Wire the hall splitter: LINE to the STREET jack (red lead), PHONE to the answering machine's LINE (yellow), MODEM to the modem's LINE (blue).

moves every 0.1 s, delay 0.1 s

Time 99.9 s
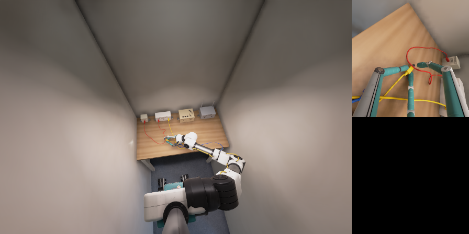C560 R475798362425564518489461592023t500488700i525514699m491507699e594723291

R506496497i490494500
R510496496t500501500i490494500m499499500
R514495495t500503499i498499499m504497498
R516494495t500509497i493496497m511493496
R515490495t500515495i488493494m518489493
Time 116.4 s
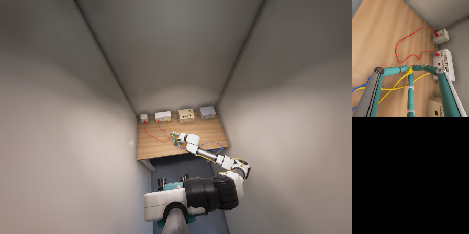C560 R488789370441569541524466591011t500489699i510507698m491507699e599723282

R500492500497525505500t500513496i490495496m517486492
R501493501498525505500t500513495i489494496m518485491
R502494502499526505500t500514495
R504495502500526505500m517485491
R506496503502526505500
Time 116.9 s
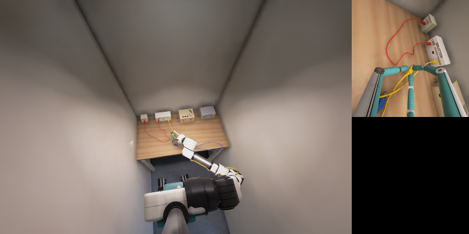C560 R488786371451568554552473581010t500489699i510507698m491507699e589734268

R509497505503526505500
R512498507504525506500e458519460
R517499510505525508500e460515462
R521500512506524509500
R527501514507522511500
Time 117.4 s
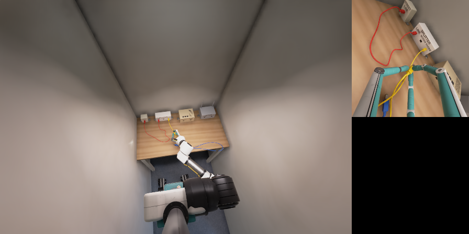C560 R494784375469562572580477555010t500489699i510507698m491507699e573743253

R532501516508520513500
R536502518508518515500
R540503519508516518500e478502477
R541504519506514520500i489496496m517484491e485501484
R541503519505512522500e493500491
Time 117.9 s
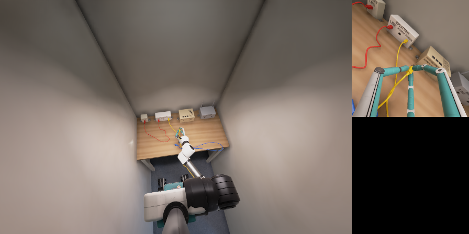C560 R507784383479551584595490530010t500489699i510507698m491507699e561746241

R538503518504510523500e500499497
R536502518503508524500e507499502
R532502517502507524500
R530501517500506525500
R526502516499505525500
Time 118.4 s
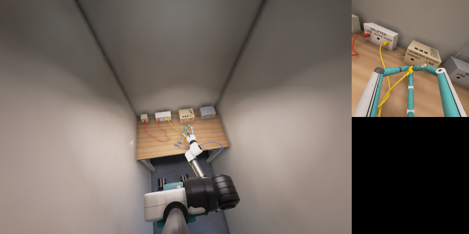C560 R521785390477541589597516518010t500489699i510507698m491507699e561745240

R523502515498504525500i491495497
R521502513497504525500
R518502512496503525500
R516502511495503525500
R514503511494502524500
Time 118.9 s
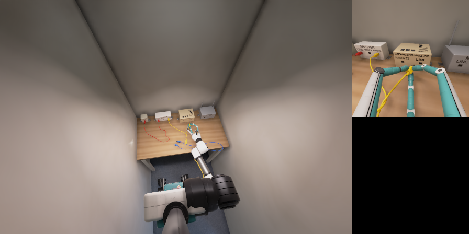C560 R530786397470533589587548511010t500489699i510507698m491507699e569744245

R512503510493502524500
R510503510493502524500
R507503509493502524500
R506504509492502524500
R504504508492501524500
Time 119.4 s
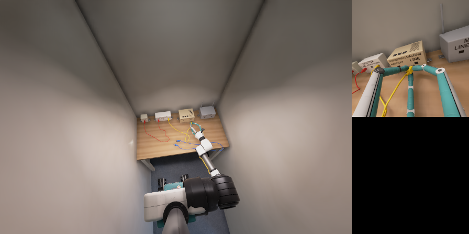C560 R535788401462529588564577502010t500489699i510507698m491507699e579741252

R503503508491501524500
R502503506492501520500e526485522
Rt499513496i492495497m518484490e519489515
hold
R499499499499500502500
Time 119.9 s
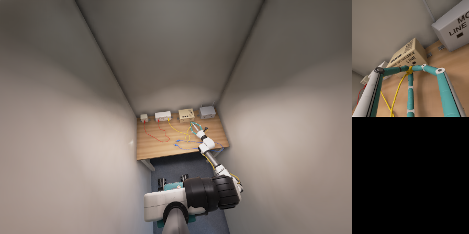C560 R536789404455526586540592493010t500489699i510507698m491507699e588736259

hold
hold
hold
hold
Rt499513495i492497497
hold
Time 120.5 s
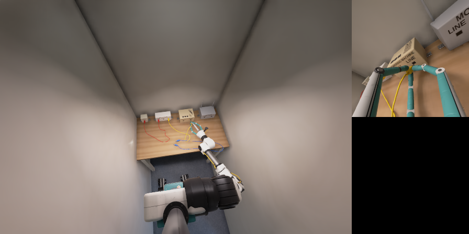C560 R536790404455525586536593492010t500489699i510507698m491507699e589736260

hold
R499498505500501500500
R499498510500502500500
R498499512
R497501509
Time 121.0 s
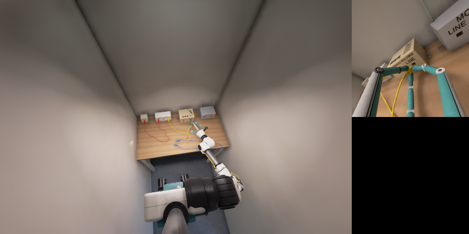C560 R536790406456525586536593491010t500489699i510507698m491507699e588736261

R496502506
R496502504
R496501503
R496501503
R498501502501499500500
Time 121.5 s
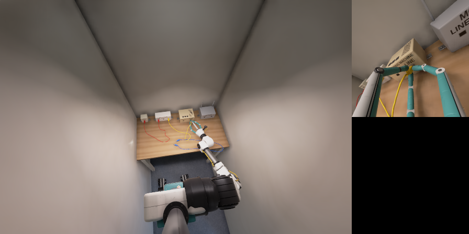C560 R535791409456525586536593491010t500489699i510507698m491507699e586737263

R499502503501497500500
R500503504500495500500
R502504505500493500500
R502505505499493500500
R503505506499494500500e527474534
